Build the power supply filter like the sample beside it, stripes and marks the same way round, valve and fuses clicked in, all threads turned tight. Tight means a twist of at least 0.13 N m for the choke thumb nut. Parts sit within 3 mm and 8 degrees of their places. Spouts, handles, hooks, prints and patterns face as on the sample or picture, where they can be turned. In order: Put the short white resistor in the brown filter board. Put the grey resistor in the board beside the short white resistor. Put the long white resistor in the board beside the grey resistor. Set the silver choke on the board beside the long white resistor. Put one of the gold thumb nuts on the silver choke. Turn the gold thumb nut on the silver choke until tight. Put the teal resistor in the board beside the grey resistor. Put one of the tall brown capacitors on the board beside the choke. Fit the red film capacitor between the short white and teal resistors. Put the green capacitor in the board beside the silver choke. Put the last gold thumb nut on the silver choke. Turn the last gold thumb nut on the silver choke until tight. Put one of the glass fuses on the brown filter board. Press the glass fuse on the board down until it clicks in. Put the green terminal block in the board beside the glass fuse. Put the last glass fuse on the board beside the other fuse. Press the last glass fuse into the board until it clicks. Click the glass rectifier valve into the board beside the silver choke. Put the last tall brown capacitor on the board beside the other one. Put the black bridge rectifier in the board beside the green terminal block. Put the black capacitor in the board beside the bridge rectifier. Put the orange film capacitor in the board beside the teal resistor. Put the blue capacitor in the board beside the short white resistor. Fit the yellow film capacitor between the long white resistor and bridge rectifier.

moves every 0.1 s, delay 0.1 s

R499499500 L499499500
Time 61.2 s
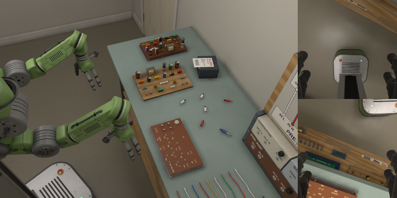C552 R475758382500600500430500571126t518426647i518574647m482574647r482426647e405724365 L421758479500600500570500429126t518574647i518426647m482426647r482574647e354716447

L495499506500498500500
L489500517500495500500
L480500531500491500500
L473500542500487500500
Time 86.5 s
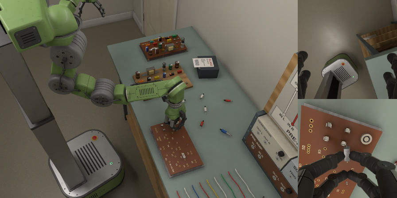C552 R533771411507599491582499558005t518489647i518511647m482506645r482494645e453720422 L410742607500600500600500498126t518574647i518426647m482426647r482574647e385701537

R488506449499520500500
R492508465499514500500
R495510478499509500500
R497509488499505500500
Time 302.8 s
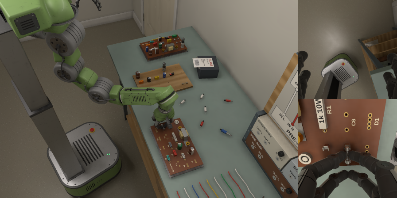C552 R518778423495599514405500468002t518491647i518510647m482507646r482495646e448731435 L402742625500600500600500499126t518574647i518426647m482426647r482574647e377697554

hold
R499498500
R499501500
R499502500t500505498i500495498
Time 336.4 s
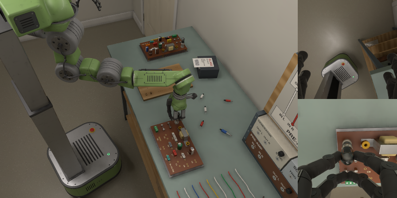C552 R532766426492600498533500406015t519485646i518516646m482506642r482494642e460704437 L402742625500600500600500499126t518574647i518426647m482426647r482574647e377696553

hold
R499502500500498500500
R499505500499496500500
R499507499499496500500
R499507499
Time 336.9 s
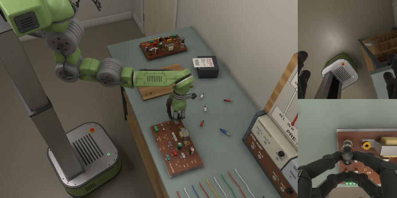C552 R532767426492600497535500406015t519485646i518516646m482506642r482494642e460705437 L402742625500600500600500499126t518574647i518426647m482426647r482574647e377696553

hold
hold
hold
hold
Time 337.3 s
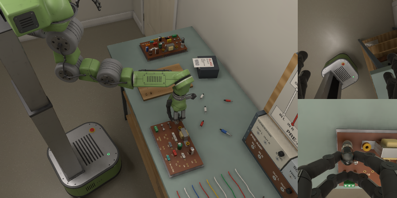C552 R532768426493600496537499407015t518485646i518516646m482506642r482494642e460706437 L402742625500600500600500499126t518574647i518426647m482426647r482574647e377696553

R498497499
R498491499
R499491499
R499495500
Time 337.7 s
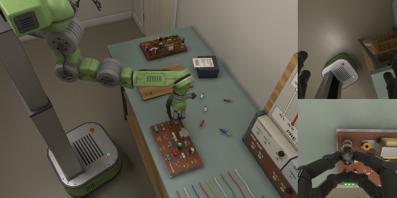C552 R532767426492600496537499407015t518485646i518516646m482506642r482494642e460705437 L402742625500600500600500499126t518574647i518426647m482426647r482574647e377696553

hold
hold
R499503499
R499506498500499500500
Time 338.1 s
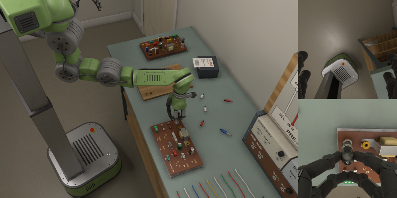C552 R532766426492600496537500407015t518485646i518516646m482506642r482494642e460704437 L402742625500600500600500499126t518574647i518426647m482426647r482574647e377696553

R499508499
R499506499
R498504500
hold
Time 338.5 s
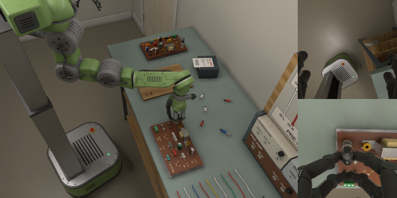C552 R532769426492600496538500407015t518485646i518516646m482506642r482494642e460706437 L402742625500600500600500499126t518574647i518426647m482426647r482574647e377696553

hold
hold
R499502500t500521490i500470485m500482490r500518490
R499505500t500527485i500462477m500473483r500527483
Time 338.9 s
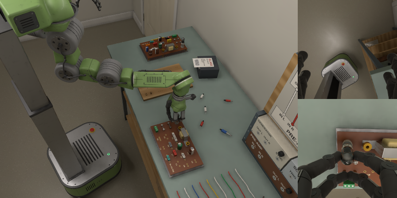C552 R532769426492600496538499407015t518485646i518516646m482505642r482494642e460706437 L402742625500600500600500499126t518574647i518426647m482426647r482574647e377696553

R499506499t500528484i500461476m500473482
R499508499i500460476m500472482r500527482
R499511499
R499513499
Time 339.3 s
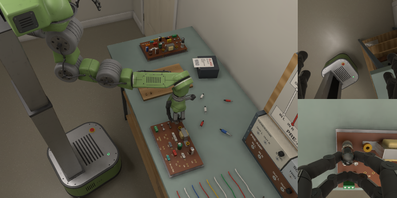C552 R532770426493600496538499407013t518487645i518516646m482505642r482495642e460706437 L401742625500600500600500499126t518574647i518426647m482426647r482574647e377696553

hold
hold
hold
hold
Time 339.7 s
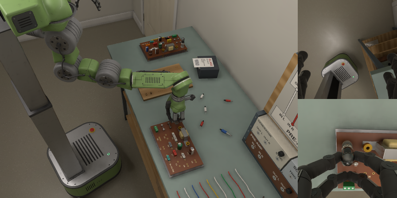C552 R532771426494600496538499407013t518486645i518515645m482504642r482495642e460707437 L401743625500600500600500499126t518574647i518426647m482426647r482574647e377696553

R500505500t500525487i500463479m500475484r500525485
R500500500t500522490i500467483m500479488r500521489
R500499500t500520492i500470486m500482491r500518491
Rt500518492i500473488m500485492r500516492
Ri500475489m500486493r500514493
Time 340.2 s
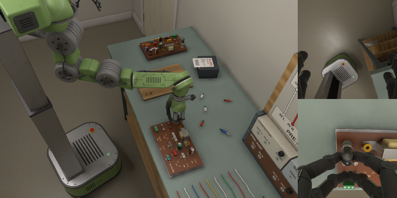C552 R532770425493600496538499407014t518485646i518515646m482505643r482495643e460706437 L402742625500600500600500499126t518574647i518426647m482426647r482574647e377696553

Rt501517493i500476490m500487494r500513494
Rt500512495i500482493m500491496r500509496
Rt500504498i500493498m500497498r500503498
Rt500499500i500500499m500500499r500500499
Rt500499500i500501500m500501500r500499500
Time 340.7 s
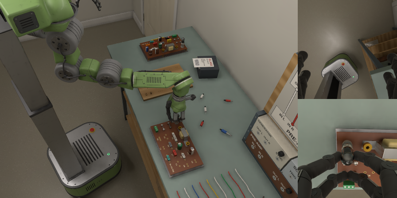C552 R532770426492600496538499407017t518484646i518517646m482506643r482493643e460706437 L402742625500600500600500499126t518574647i518426647m482426647r482574647e377696553

Rt500498500i500501500m500501500r500499500
Rt500498500i500501500m500502500r500498500
Rt500495500i500504500m500507501r500493501
Rt500496500i500505500m500510502r500490502
Ri500504500m500510502r500490502
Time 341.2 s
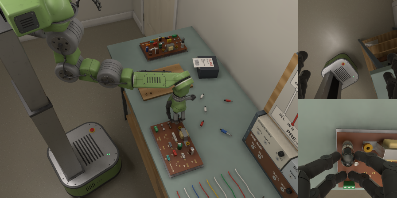C552 R532770426492600496538500407023t518481646i518520646m482509644r482490643e460706437 L402742625500600500600500499126t518574647i518426647m482426647r482574647e377696553

Ri500501500m500508502r500493502
R499497499i500499500
R499485499m500503501r500497501e500497500
R498471500e500492500
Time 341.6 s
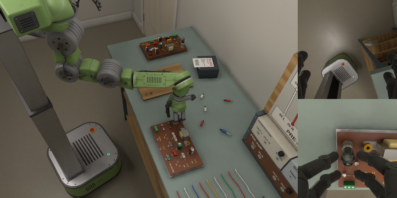C552 R532770426492600496538499407028t518479646i518523646m482520646r482480646e460706437 L402742625500600500600500499126t518574647i518426647m482426647r482574647e377696553

R496458505500499500500e498487502 Le501504501
R492455513500497500500t500497500i500503500m500504500r500496500e496489505
R483473527500493501500t500496500m500505500r500496500e488501510
R476495541500488501500i500503500
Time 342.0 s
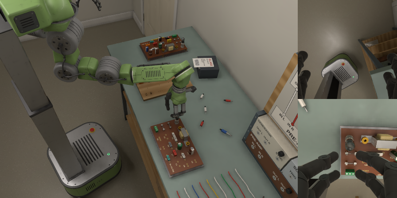C552 R530756428493600496539499408029t518478646i518522646m482522646r482478646e459702438 L402742624500600500600500499126t518574647i518426647m482426647r482574647e377697553

R477510550500486501500m500502500
R483511554500486501500
R484512555500486502500
R483512553501486502500
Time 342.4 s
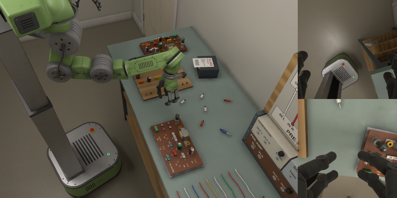C552 R522756447493600494555498416035t518475646i518525646m482526646r482475646e451705444 L402742625500600500600500499126t518574647i518426647m482426647r482574647e377697554

R481511552501487501500
R480510552501488501500
R480510553500488501500
R481510553500488501500
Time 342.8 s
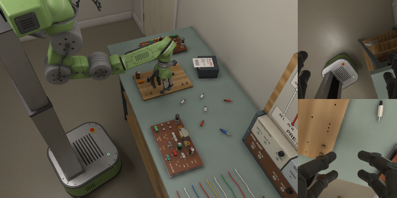C552 R515760469493599492570499428035t518475646i518525646m482526646r482475646e447706449 L402742625500600500600500499126t518574647i518426647m482426647r482574647e377697553

R482509553501488500500
R481509552501488500500
R474510548501489501500
R467509543501489501500
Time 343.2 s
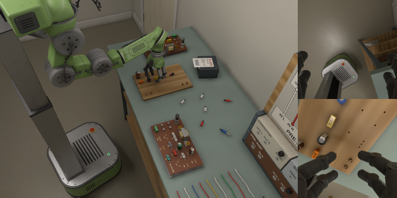C552 R508765490494599490581499441035t518475646i518525646m482526646r482475646e446707455 L402742625500600500600500499126t518574647i518426647m482426647r482574647e377697553

R457509531501489501500
R452508519500490500500
R459508507500493500500
R472508501501496501500
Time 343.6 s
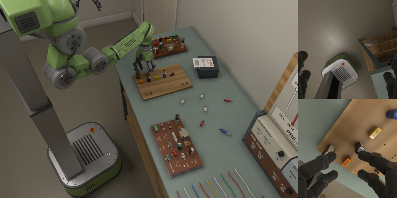C552 R491768505495599489589499455035t518475646i518525646m482526646r482475646e439708457 L402742625500600500600500499126t518574647i518426647m482426647r482574647e377697553

R485507498501498501500
R492505498
R496502499
hold
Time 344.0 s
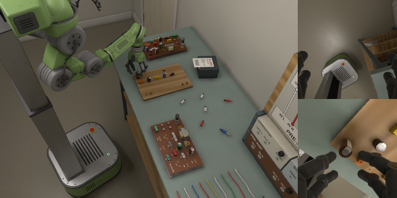C552 R483771505495599489591500458035t518475646i518525646m482526646r482475646e435709454 L402742625500600500600500499126t518574647i518426647m482426647r482574647e377697554

R499499499500499500500
hold
hold
hold
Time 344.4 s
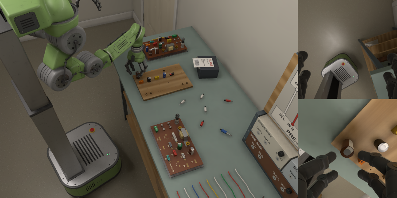C552 R483771505495599489591500459035t518475646i518525646m482526646r482475646e435709454 L402742625500600500600500499126t518574647i518426647m482426647r482574647e377697553

hold
R501500498
hold
R500500498
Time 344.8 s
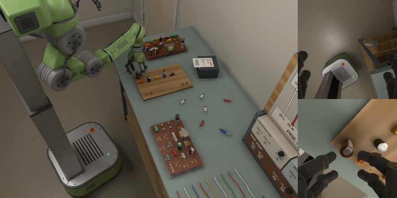C552 R483771505495599489591500459035t518475646i518525646m482526646r482475646e435709454 L402742625500600500600500499126t518574647i518426647m482426647r482574647e377697554

Re502522502
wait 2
R499505499500502500500
R499510500500504500500
R499512500e501511501 Le500499501
R499510499e500512500 Le500498500
